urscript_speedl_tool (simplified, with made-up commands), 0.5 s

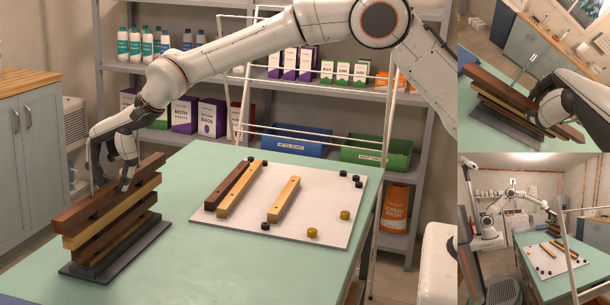R -241 499 1139, -1 100 1, -93 -1 37, 20, tips 22 46 176, 34 87 178, 9 87 178, -15 61 79, -31 60 72. Base. Camera 664, 1 34 94, 100 -2 0

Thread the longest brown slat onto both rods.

speedl(in_tool([0.000, -0.001, 0.009, 0.00, 0.00, 0.00]), a=5)
rq_move(212)
set_thumb([-0.007, -0.070, 0.026])
set_index([0.007, 0.037, 0.012])
set_middle([0.003, 0.036, 0.015])
set_ring([0.000, 0.000, 0.000])
set_little([0.000, 0.000, 0.000])
set_base([0.000, 0.000, 0.000])
